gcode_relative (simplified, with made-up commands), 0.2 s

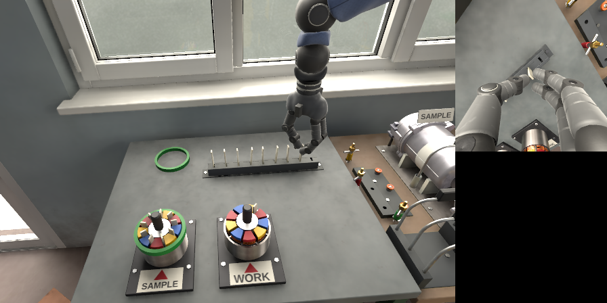R 708 -392 99, -3 -4 -100, -96 -28 4, 4, tips 0 -14 176, 15 12 178, -15 12 178. Base. Camera 281 110 593, 67 -39 -63, -53 -85 -4

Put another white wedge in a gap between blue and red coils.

G91 G1 X-0.2 Y-0.2 Z-3.1 A0.0 B0.0 C0.0 S0.5
M100 (thumb) 0.0 2.4 0.0
M100 (index) 0.0 -2.6 0.0
M100 (middle) 0.0 -2.5 0.0
